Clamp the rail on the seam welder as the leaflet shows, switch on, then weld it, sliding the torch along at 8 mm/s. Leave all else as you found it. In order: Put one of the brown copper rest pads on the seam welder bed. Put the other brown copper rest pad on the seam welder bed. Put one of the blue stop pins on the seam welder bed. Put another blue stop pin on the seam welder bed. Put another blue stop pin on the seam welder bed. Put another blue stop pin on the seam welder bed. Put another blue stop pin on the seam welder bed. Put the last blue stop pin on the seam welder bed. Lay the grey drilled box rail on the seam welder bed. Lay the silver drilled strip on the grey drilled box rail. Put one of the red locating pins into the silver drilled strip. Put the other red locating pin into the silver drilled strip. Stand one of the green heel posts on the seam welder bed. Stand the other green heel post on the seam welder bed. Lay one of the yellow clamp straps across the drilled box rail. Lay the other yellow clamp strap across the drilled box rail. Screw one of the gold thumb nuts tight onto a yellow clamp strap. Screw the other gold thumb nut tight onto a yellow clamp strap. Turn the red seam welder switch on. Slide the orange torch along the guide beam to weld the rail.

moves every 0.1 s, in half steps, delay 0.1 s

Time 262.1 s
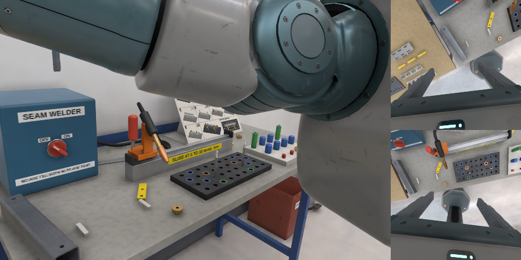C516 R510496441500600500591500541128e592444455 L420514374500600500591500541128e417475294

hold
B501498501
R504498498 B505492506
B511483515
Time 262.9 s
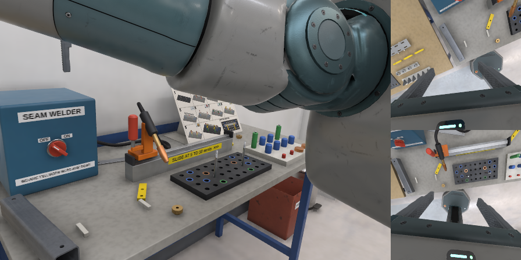C516 R510496448500600500588500548128e592444467 L426514375500600500588500548128e427474295

B535445547
B536443549
B536444548
B535447546
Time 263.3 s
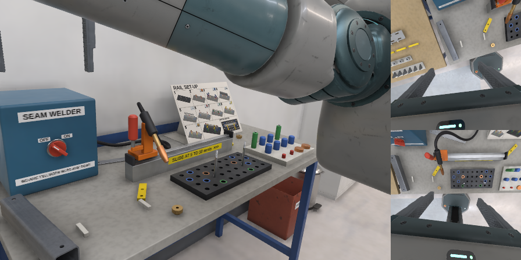C516 R509496461500600500580500559128e588444489 L436514377500600500580500559128e447475297

B532451542
L501498497 B527456537
B521464530
B516474522
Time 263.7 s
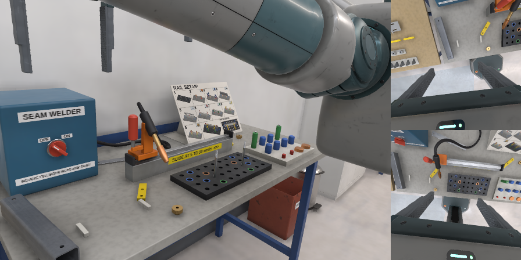C516 R507496472500600500573500568128e581444510 L444514380500600500573500568128e465475302

B509485513
hold
hold
hold
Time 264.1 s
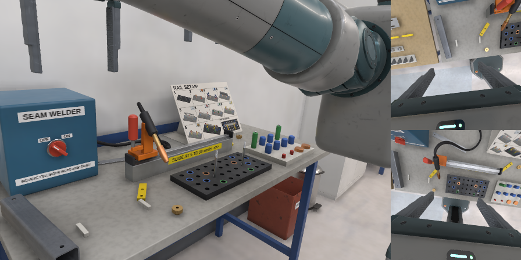C516 R506496475500600500571500571128e578443517 L446514381500600500571500571128e472476304

hold
hold
hold
hold
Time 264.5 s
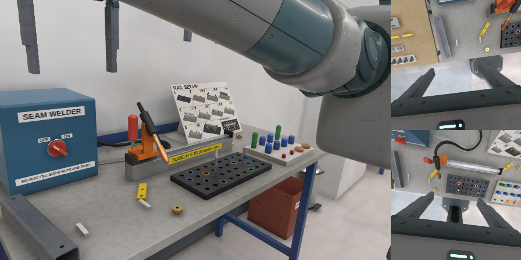C516 R506496475500600500571500571128e578444517 L446514380500600500571500571128e472475304

hold
hold
R511480504500500500460
R524468513500500500460
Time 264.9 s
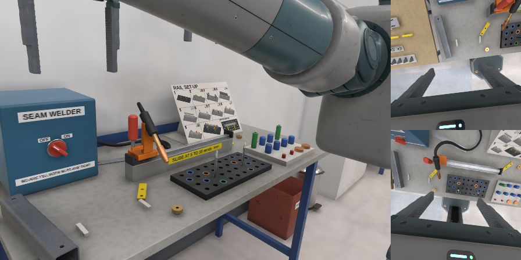C516 R506496474500600500571500571128e578444517 L446514380500600500571500571128e472475304

R549486530500500500460
R573522543500500500460
R592558554
R602576560e581538583
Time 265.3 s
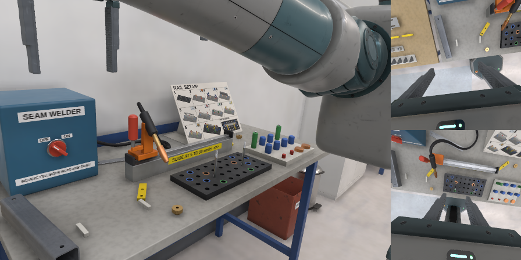C516 R513496479500600500571500571055e584443521 L446514380500600500571500571128e472475304

R604582561e588542582
R606584560e592546578
R606586560e592552574
R606586560
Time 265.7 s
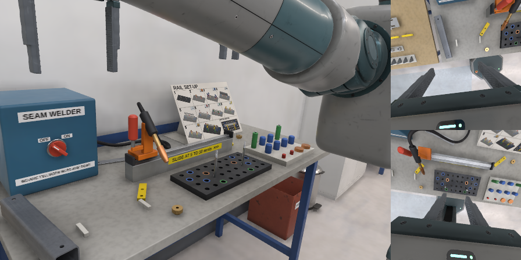C516 R530510489500600500571500571055e598449535 L446514380500600500571500571128e472475304

R606586560
R604586561
R604584561e604562552
R604584561e610562545
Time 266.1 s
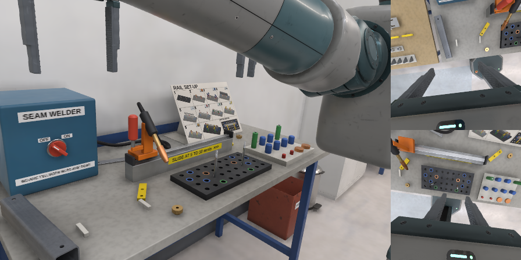C516 R546524500500600500571500571055e615459546 L446514380500600500571500571128e472475304

R606586560e614564539
R606586560e615570532
R606586560e620570525
R604586561e623570517
